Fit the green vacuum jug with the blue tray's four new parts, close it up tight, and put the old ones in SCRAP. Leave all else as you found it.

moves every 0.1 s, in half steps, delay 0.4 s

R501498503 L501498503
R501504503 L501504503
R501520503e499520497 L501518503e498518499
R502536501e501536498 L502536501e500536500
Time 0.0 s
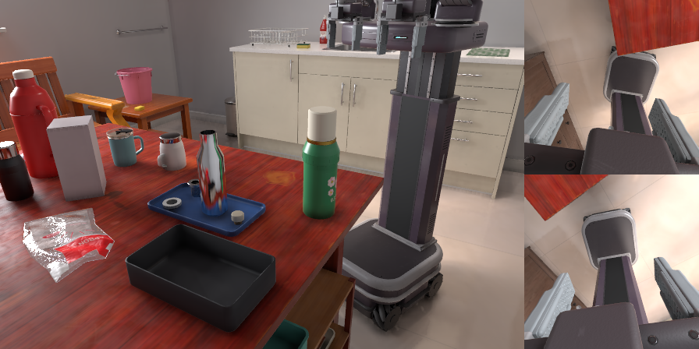C524 R565534573500600499439500579094e578419610 L589533512499600500440500580094e621421540

R502544501e500546500 L502546501e500546500
R502542501e500544500 L501542503e500544500
R501534503e502540505 L501534503e503540504
R501518503e502524508 L501518503e504524505
hold
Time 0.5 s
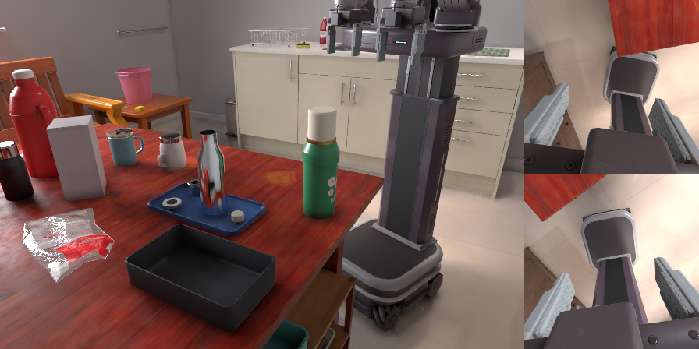C524 R565541573500600500439500579094e578425609 L589540512499600500440500580094e621427540

hold
hold
hold
hold
B500499502
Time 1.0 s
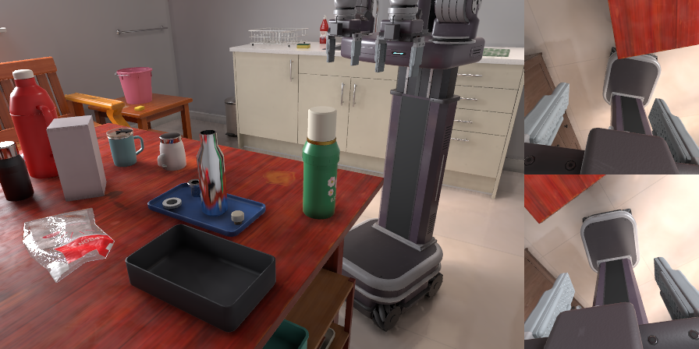C524 R565546574500600499439500579094e579431610 L589544513499600500440500580094e622432540

B500497507
B500494513
B499492520
B499489526
B499486532
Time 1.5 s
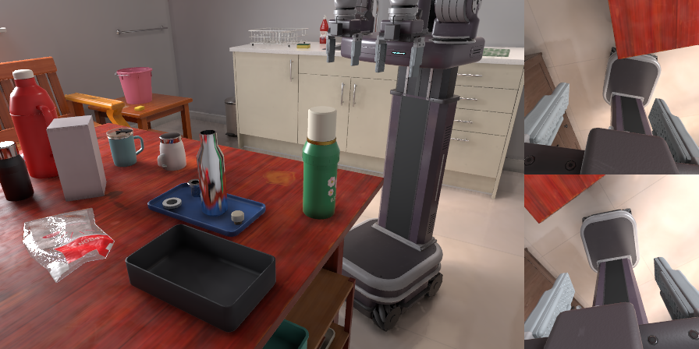C524 R565546573500600499439500579094e578431610 L589544512499600500439499580094e622432540

B499483538
B499481544
B499479549
R499500502 B499477554
B499474559
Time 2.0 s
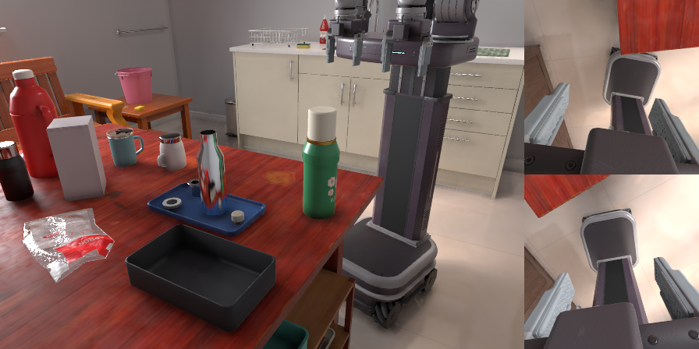C524 R565546572500600499432500573094e576431610 L595544514499600500432499574094e624432544

B499472563
B499470568
B500469573
B500468575
B500466578
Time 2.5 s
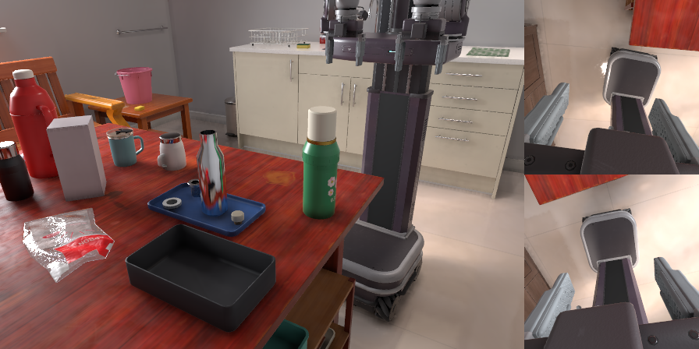C524 R566546570500600499419500558094e569431609 L606544519499600500419499559094e629432554

B499465581
B499464584
B499463584
B500462587
B500463587
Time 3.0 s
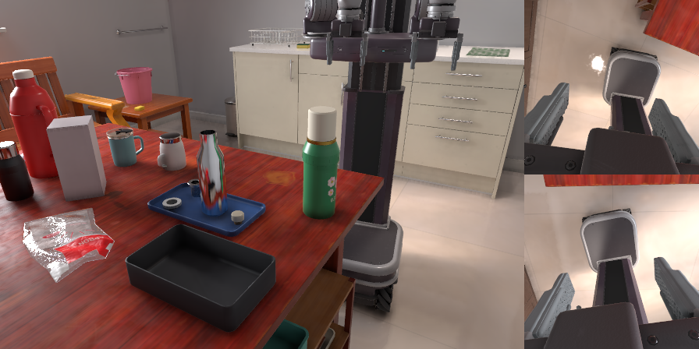C524 R567546567500600499406500534094e560431606 L620544529499600500406499535094e633432568

B500463587
B500462587
B500462587
B499463586
B499464584
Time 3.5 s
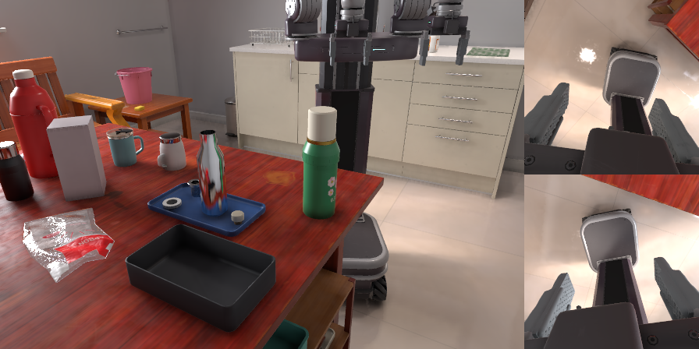C524 R570546565500600499400500503094e551431599 L632544545499600500400499503094e632432586

B500465581
B500465579
B499466577
B499469573
B500471569
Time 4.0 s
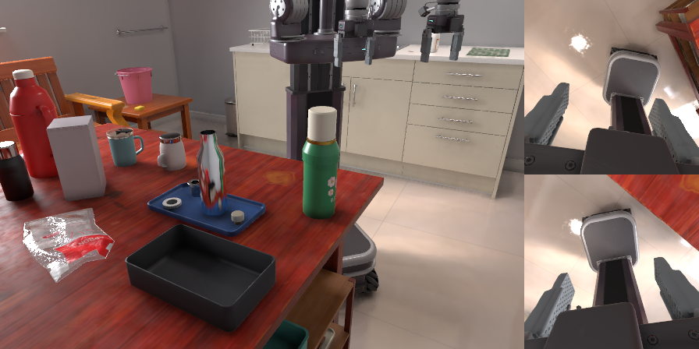C524 R573546564500600500404500471094e544431590 L638544564500600499404499472094e625432603

B500472564
B499474560
B499476555
B499478551
B499480546
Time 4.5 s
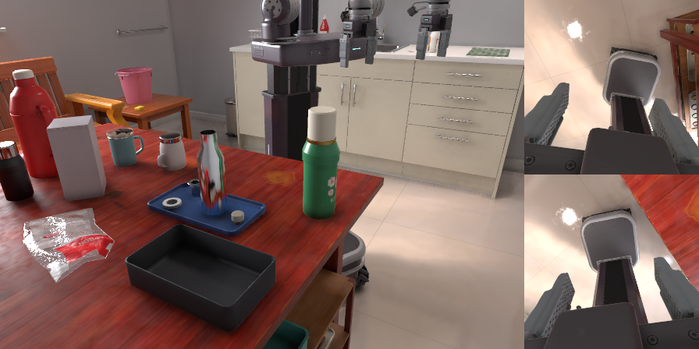C524 R576546563501600500416500446094e541431581 L639544582500600499415499447094e616432616

B499483540
B499486533
B499488527
B499491521
B500493515
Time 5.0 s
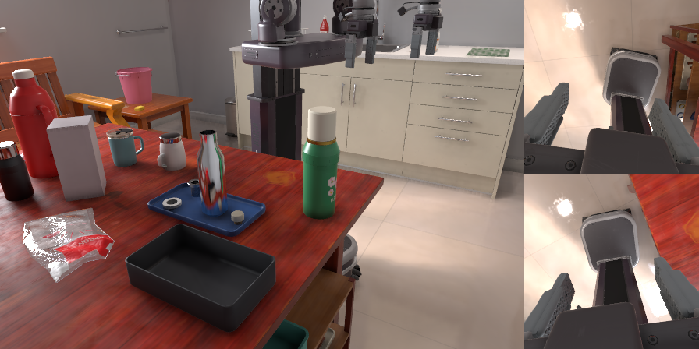C524 R578546563501600500427500431094e541431574 L636544593500600499427499432094e606432623

B500496509
hold
hold
hold
R489500483500504500492 L512506479494502494500
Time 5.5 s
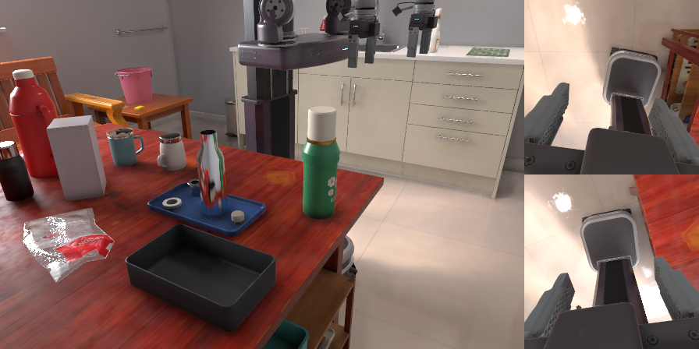C524 R579546564501600500433500426094e541431570 L635544598500600499433500426094e602432625

R479502459500508500500 L526516453489506487500
R475502445500510500500 L541526422484510480500
R474502443500510500500 L552532396478512474500
R474502440500512500500 L556534378472512468500
R474502440498512499500 L554534368466512466500
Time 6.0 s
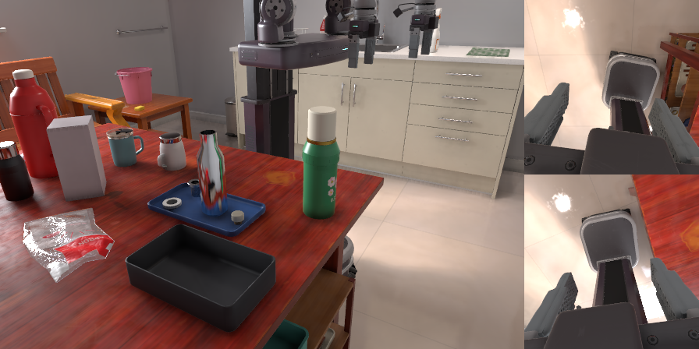C524 R577546560500600500431500427086e540431568 L638546594504600496432499427094e603434623

R473502442497512501500 L546530363462514465500
R470502442497510501500 L536526364459516466500
R470502442497510501500 L523520367461518467500
R473502442500512500500 L509516372463520468500
R473504442500512500500 L494510383464526471500
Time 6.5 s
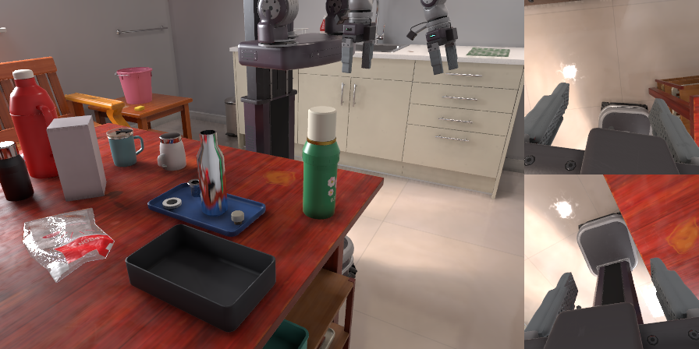C524 R572547546501600501425501434086e538431563 L650555566525593473425501434094e609442612

R473504442497510501500 L479506393464532474500
R473502442497512501500 L464506400465536476500
R473502442499512502500 L450504409464536478500
R473502442499512502500 L438502418465538481500
R474502440497510501500 L427500426466540483500
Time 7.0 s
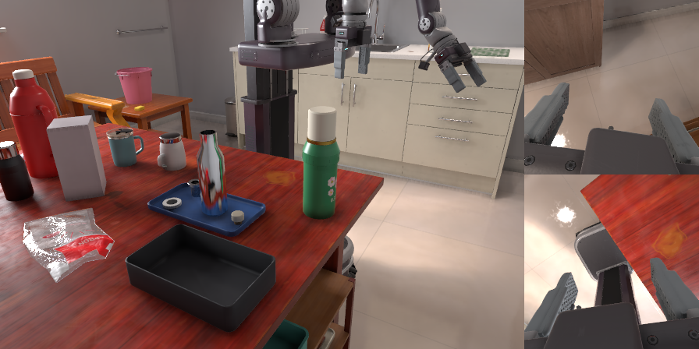C524 R564549530501600501419501442086e536432555 L654560533539570440414504448094e612458597

R474502440497510501500 L416500438467542489500
R473502442497512501500 L409500450466542491500
R473502442497512501500 L402500462467544493500
R474502443500510500500 L397500475467544498500
R474502443500512500500 L392498489467544502500
